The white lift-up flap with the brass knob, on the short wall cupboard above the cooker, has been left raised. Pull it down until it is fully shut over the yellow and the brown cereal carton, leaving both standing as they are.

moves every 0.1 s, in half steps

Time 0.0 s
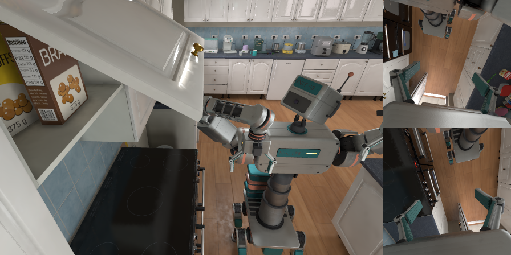C532 R560661420500600500600500495144e503615479 L687643417500600500600500496144e756618442

hold
R497496499497504497500
R495490498490510491495
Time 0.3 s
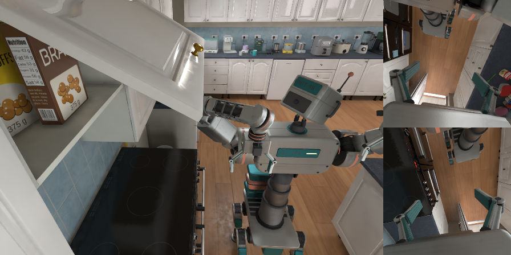C532 R560661419500600500600500495144e503615479 L687643417500600500600500496144e756618442

R490482497482516483500
R487476499477522475495
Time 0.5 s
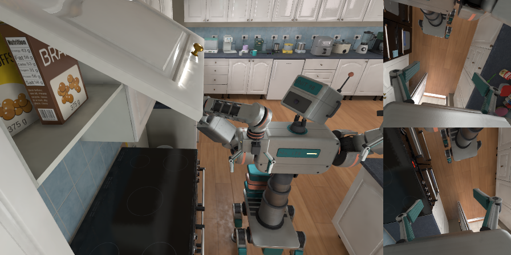C532 R559660419503600496600496492139e500617481 L687643417500600500600500496144e756618442

R484470498473526472500
R484466498470528469495
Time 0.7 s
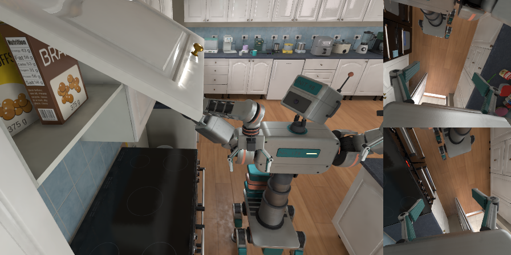C532 R558658419510599489598488486134e496621484 L687643417500600500600500496144e756618442

R483464496470530469500
R483462496470530469496
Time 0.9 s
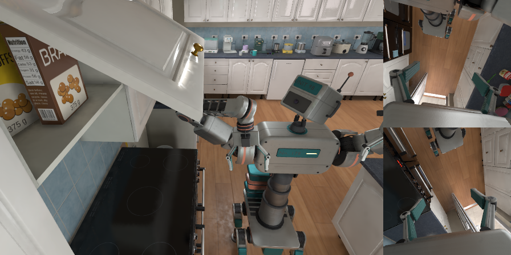C532 R557655419517596479595479479129e491626488 L687643417500600500600500496144e756618442

R483460496470530469500
R483458496468530470495
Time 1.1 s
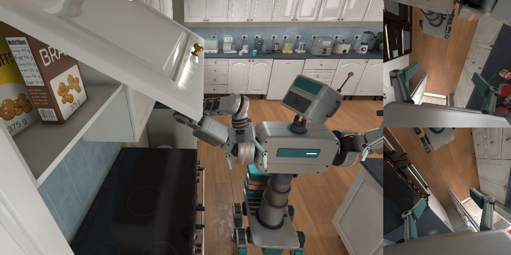C532 R555652419523593470591469474124e487631491 L687643417500600500600500496144e756618442

R483456496468530470500
R484454498469530472495
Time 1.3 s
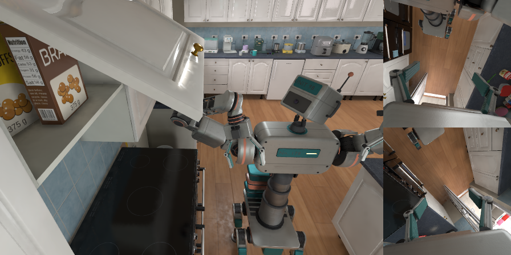C532 R554649418527587460586459470119e484637493 L687643417500600500600500496144e756618442

R484452498469530472500
R484450498469530472495
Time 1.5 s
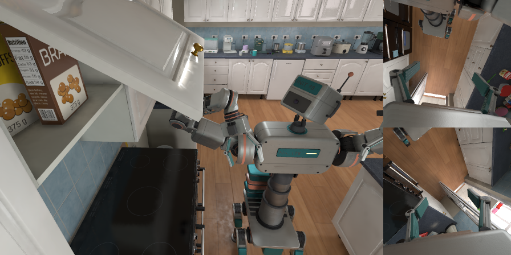C532 R553646418530582451580450467114e481641495 L687643417500600500600500496144e756618442

R484446498469530472500
R484444498469530472495
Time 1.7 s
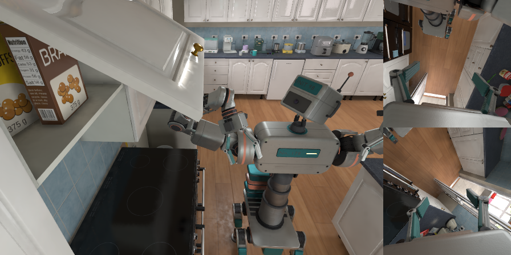C532 R551642418532575441573441465109e479646497 L687643417500600500600500496144e756618442

R484442498469530472500
R483440496469530472495
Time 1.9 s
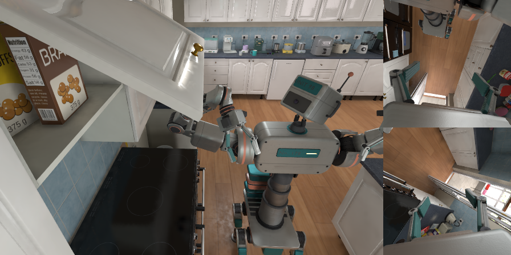C532 R550637418532567433565433465104e478650498 L687643417500600500600500496144e756618442

R483438496469530472500
R482434499468530470496
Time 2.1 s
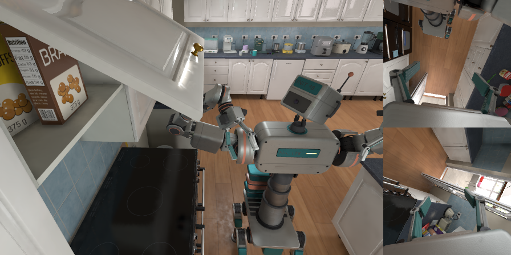C532 R549632417531559425557426465099e477653498 L687643417500600500600500496144e756618442

R483432501469532472500
R483428501469532472495e495514504
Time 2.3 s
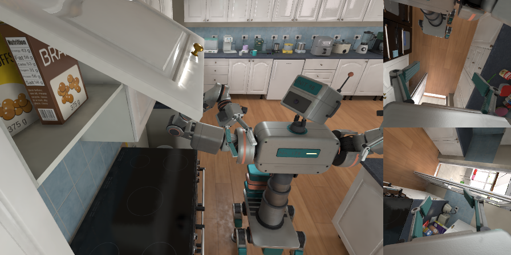C532 R547627417529550418548418468095e476655499 L687643417500600500600500496144e756618442

R484424498469532472500
R484420498469532472495
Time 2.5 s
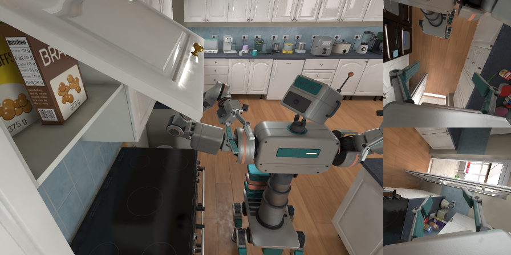C532 R546623417526543413541414470090e476655500 L687643417500600500600500496144e756618442

R482416499471532471500
R483412501471532471495
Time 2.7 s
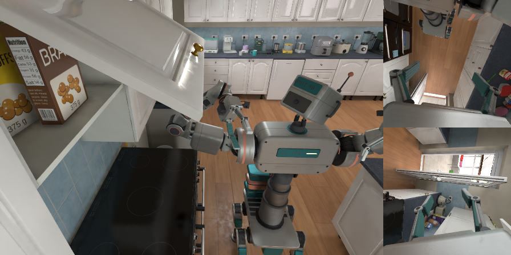C532 R545615417520532407530408475085e477654500 L687643417500600500600500496144e756618442

R483408501470532469500
R481402501470532469496
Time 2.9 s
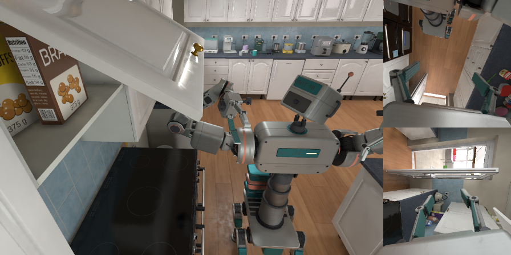C532 R544610417515525404523405478080e478651502 L687643417500600500600500496144e756618442

R481398501472532468500
R479394502472532468500e529442518
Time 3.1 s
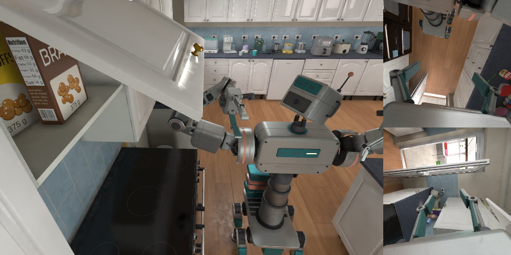C532 R542601417507515401510402486076e479648504 L687643417500600500600500496144e756618442

R479390502474532468500e533436517
R478386500473532466500
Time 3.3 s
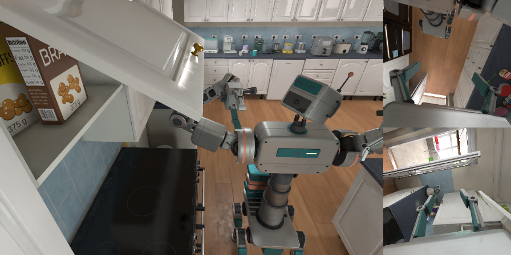C532 R541594417501509400503400491076e482643505 L687643417500600500600500496144e756618442

R476382499475530465500
R474378500476528462500
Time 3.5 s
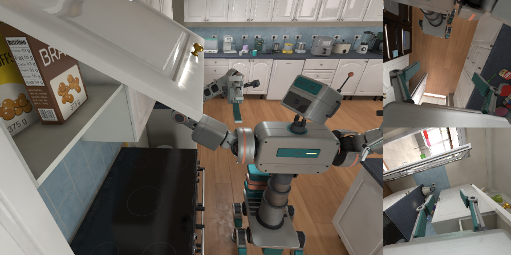C532 R539585417493503400493400497076e485637507 L687643417500600500600500496144e756618442

R470378501478528462500
R468378502477526460500e555428508
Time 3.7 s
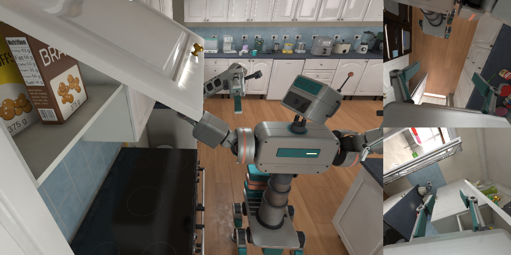C532 R537576417486498401483401504076e489631508 L687643417500600500600500496144e756618442

R466380501479524459500e555430501
R465384499478522457500e555434497
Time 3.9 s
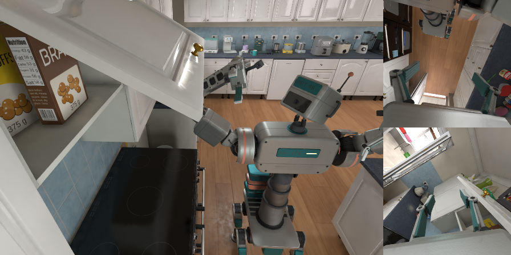C532 R534564417477494403471405513076e494625509 L687643417500600500600500496144e756618442

R461390499479520454500e556438494
R459396500481518454500e555442493
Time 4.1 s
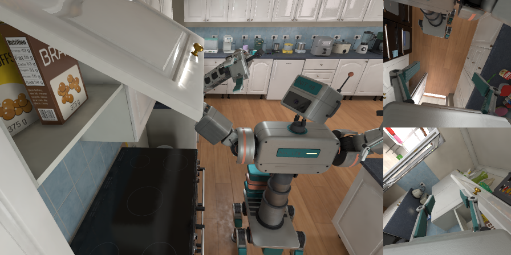C532 R531555417470492405460410520076e498620508 L687643417500600500600500496144e756618442

R456404498481516454500e553448487
R455410497481514454500
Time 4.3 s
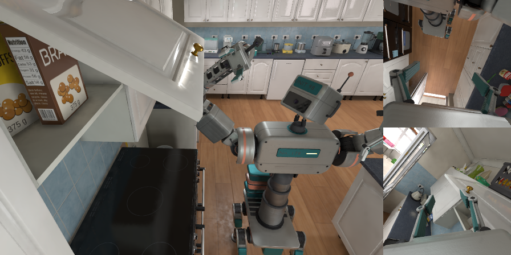C532 R528547417465492407450417525076e503616508 L687643417500600500600500496144e756618442

R453418496481514454500
R453426496481514454500
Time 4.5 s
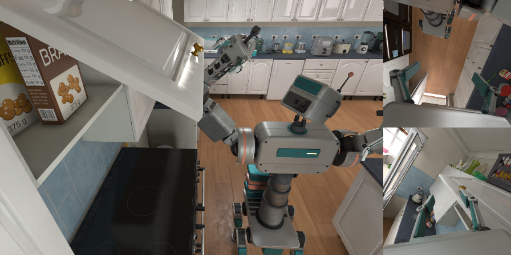C532 R525542417462492408443423530076e507612506 L687643417500600500600500496144e756618442

R454436497482514456500
R458448498482512462500
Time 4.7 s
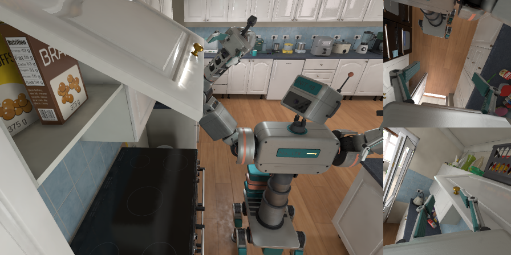C532 R520535417457493410434435537076e510609505 L687643417500600500600500496144e756618443

R469464498486508471500
R480480499
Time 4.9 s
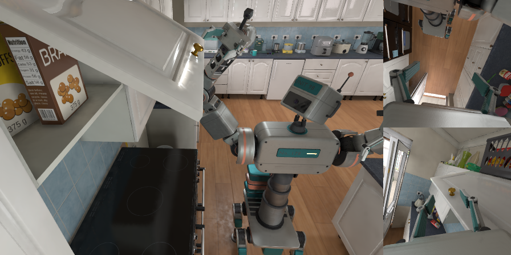C532 R517532416454494412429443541076e513607504 L687643417500600500600500496144e756618443

hold
hold
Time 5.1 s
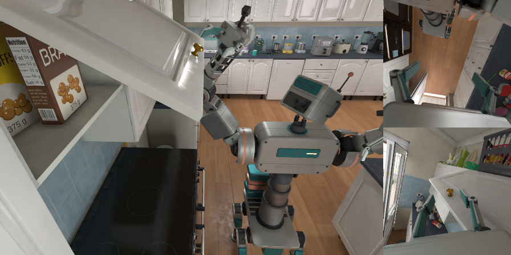C532 R516531416453494412428446542076e514607503 L687643417500600500600500496144e756618443

hold
hold
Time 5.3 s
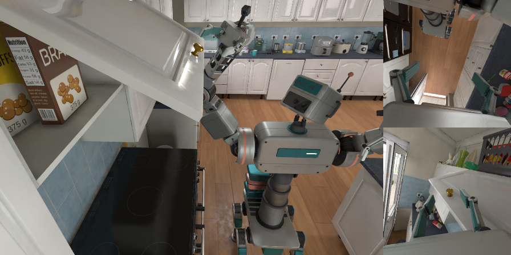C532 R516531417453494412428446543076e514607503 L687643417500600500600500496144e756618443

R485500478498506494500
R466498458494510492500
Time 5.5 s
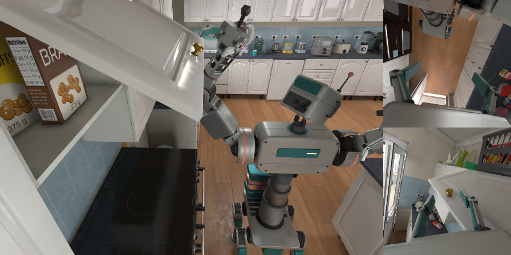C532 R516531416452494412427446543076e514606503 L687643417500600500600500496144e756618442

R449498432492516486500e504492453
R440498423489518485500
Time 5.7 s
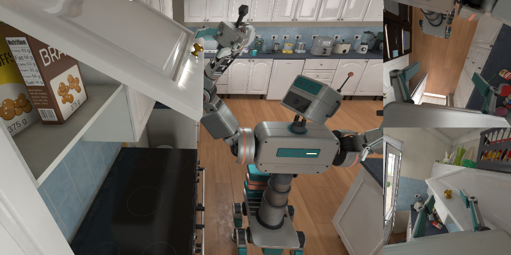C532 R512531412449494414427450547076e514606500 L687643417500600500600500496144e756618442

R446498431490516487500
R457498448494512490500
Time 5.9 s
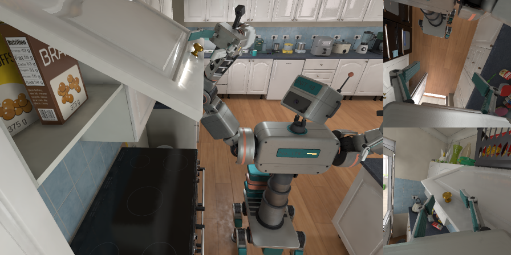C532 R508531405445494417428454551076e515605496 L687643416500600500600500496144e756618442

R473498470495508493500
hold
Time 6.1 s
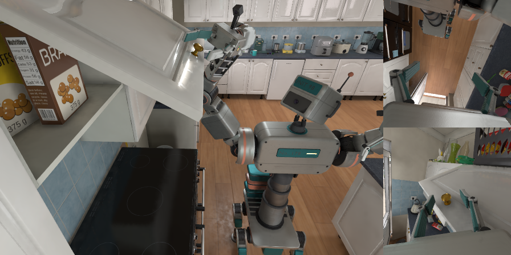C532 R505530402442494419428457554076e515604494 L687643417500600500600500496144e756618442

hold
R499500498500500500460
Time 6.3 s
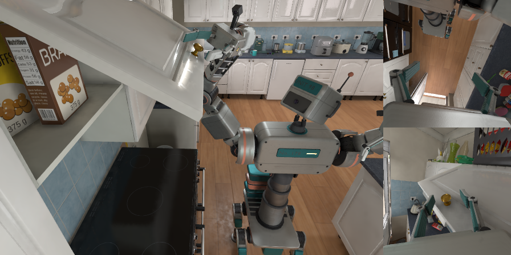C532 R504530402442494419428457555076e515604493 L687643417500600500600500496144e756618442

R500500500500500500460
R500500500500500500460
R500500500
hold
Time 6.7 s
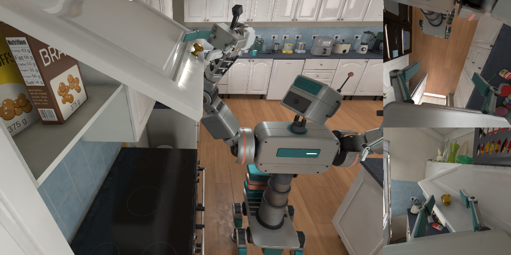C532 R504530402442494419428457555076e515604493 L687643417500600500600500496144e756618442

hold
hold
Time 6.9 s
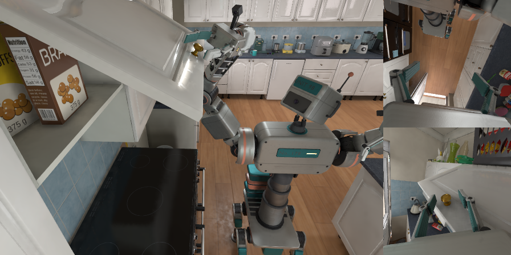C532 R504530402442494419428457555055e515604493 L687643417500600500600500496144e756618442

R500500500500500500460
R500500500500500500460
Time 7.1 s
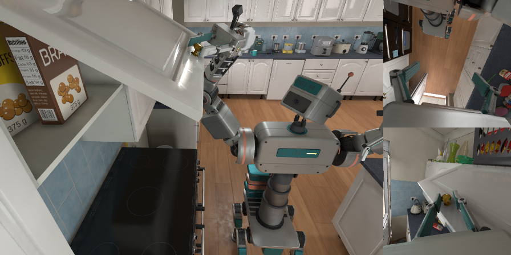C532 R504530402442494419428457555036e515604493 L687643417500600500600500496144e756618442

R500500500500500500464
hold
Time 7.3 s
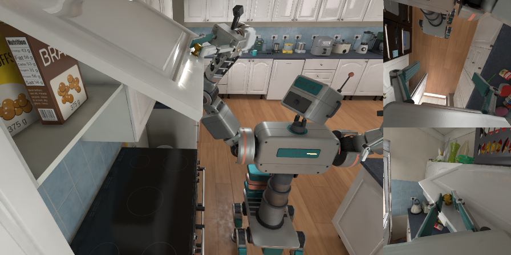C532 R505531401442494419428457554028e515604493 L687643416500600500600500496144e756618442

hold
R493500505499500503500
R485518506500502506500
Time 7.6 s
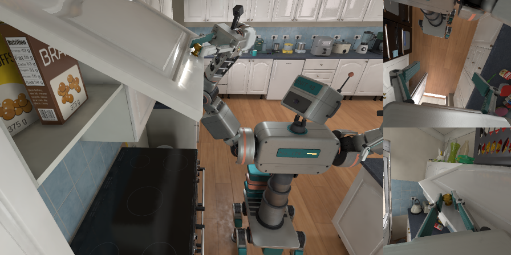C532 R505531401442494419428457554028e515604493 L687643416500600500600500496144e756618443

R472540505502502514500
R451572507504504524500
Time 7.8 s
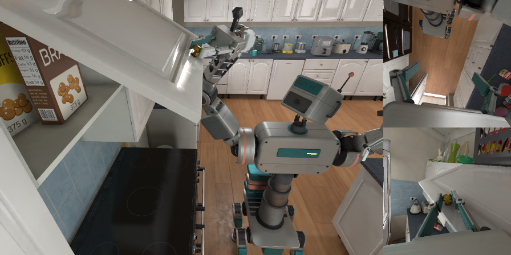C532 R504532401442493419429455555028e513606494 L687643416500600500600500496144e756618442

R432594508507504532500e396586532
R417606508509506537500e388604528
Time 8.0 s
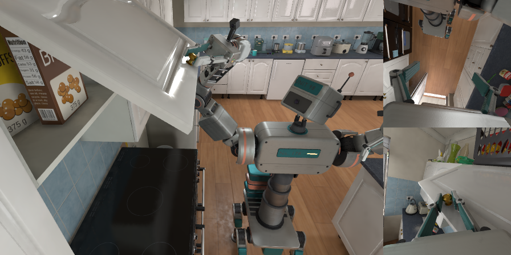C532 R500539401442488419434449555028e505612497 L687644416500600500600500496144e756618442

R404610509511506537500e388616522
R395606508511506537500
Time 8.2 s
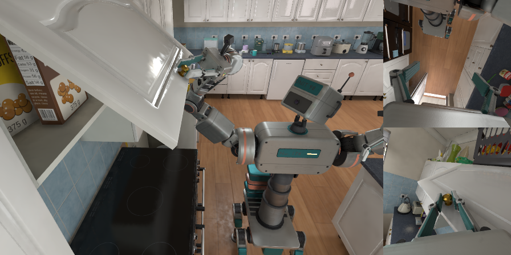C532 R496545402442484420439443555028e496621499 L687644416499600500600501496144e756618442

R389602509511506537500
R383596509511506537500
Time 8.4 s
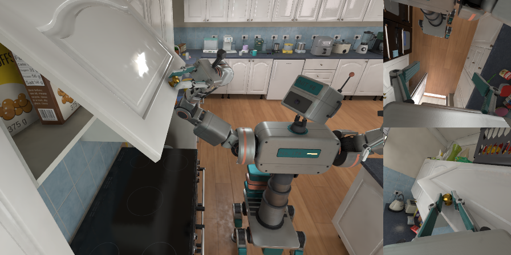C532 R487555402443479421448434555028e488631500 L687644416499600500600501496144e756618442

R376588510509508537500
R370580510509508537500
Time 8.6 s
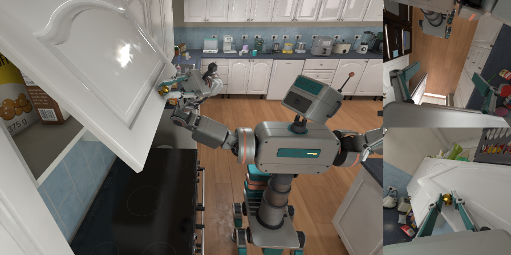C532 R481561402444475421454430554028e481643500 L687644416499600500600501496144e756618442

R368572511509510537500
R362564511506510536500
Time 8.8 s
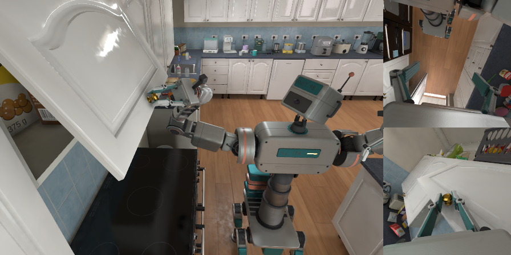C532 R470569403447470421465423553028e476655498 L687644416499600500600501496144e756618442

R358556513506510536500
R354548512504510537500
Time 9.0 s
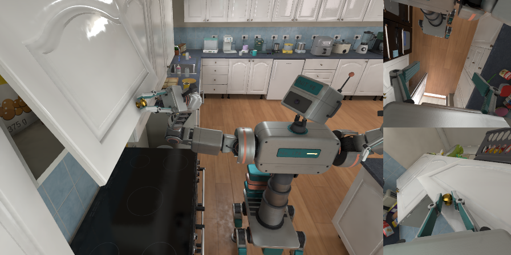C532 R460574403449465421474419552028e473668494 L687643416499600500600501496144e756618442

R352540513504512537500
R358530513503512533500
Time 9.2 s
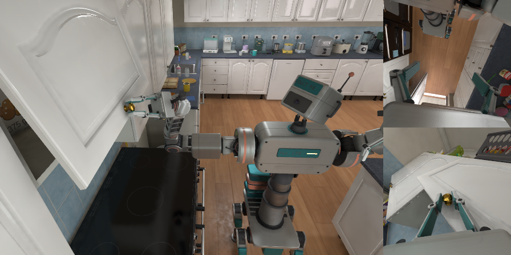C532 R450577403452461421484416552028e472679490 L687643416500600500600500496144e756618442

R371520512501512530500e502562478
R392512512499510524500
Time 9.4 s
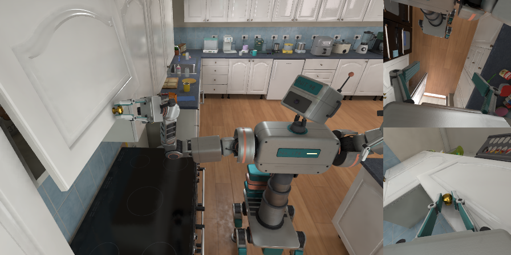C532 R441580404454457422493414551028e472686486 L687643417500600500600500496144e756618442

R411506510499510520500
R429500512499508513500
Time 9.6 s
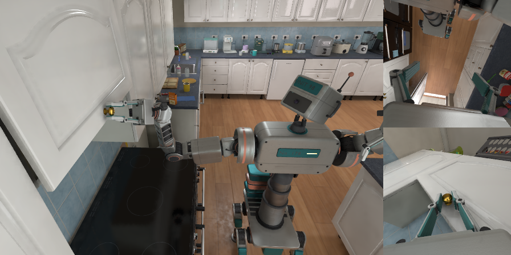C532 R436581404456455422498414551028e472689486 L687643417500600500600500496144e756618442

R444498510499508509500
R461496510500506504500
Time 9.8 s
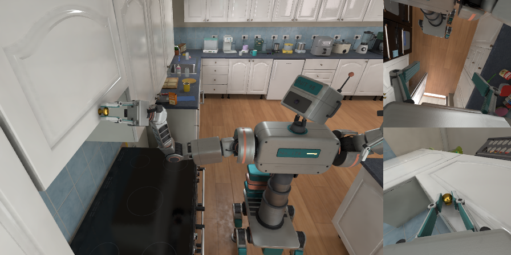C532 R430581404457453423503414551028e472690486 L687643416500600500600500496144e756618442

hold
hold
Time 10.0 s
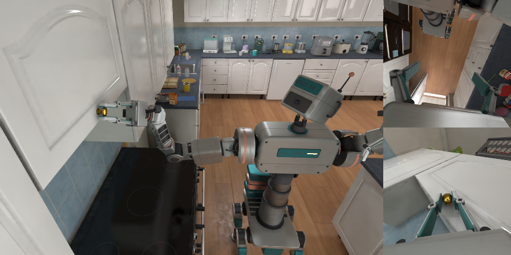C532 R430581404457452423503414551028e472690486 L687644416500600500600500496144e756618442

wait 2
R484494509
R492494507498504496540
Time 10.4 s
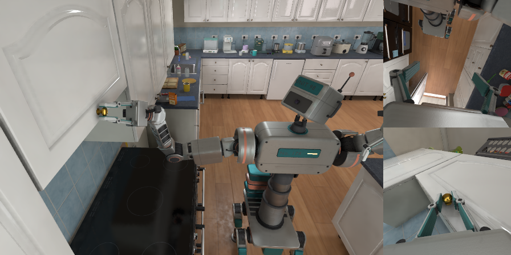C532 R430581404457453423503414551028e472690486 L687644416500600500600500496144e756618442

R493494509498504496540
R497494508498504496540
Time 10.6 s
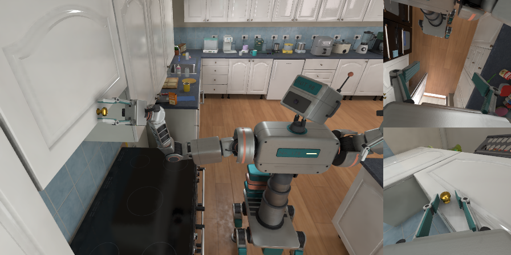C532 R428580406456452424503415552062e472689486 L686643417500600500600500496144e756618442

R504498500502502499527
hold
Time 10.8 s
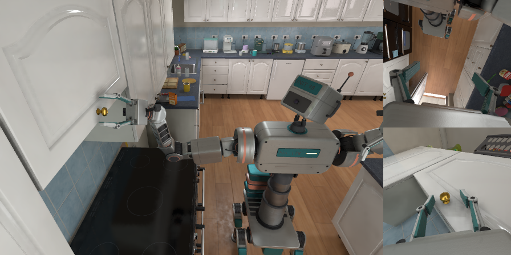C532 R429580405455453424503414551076e472689486 L687643417500600500600500496144e756618442

hold
R502502504
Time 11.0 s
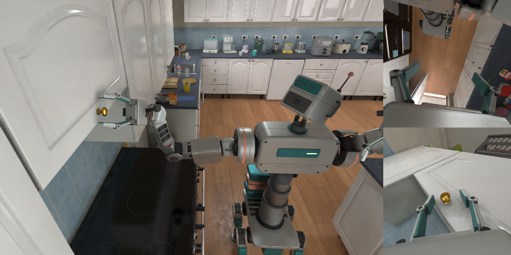C532 R429581405455453424503414551076e472688486 L687643417500600500600500496144e756618442

R522508512
R547516524499500498500
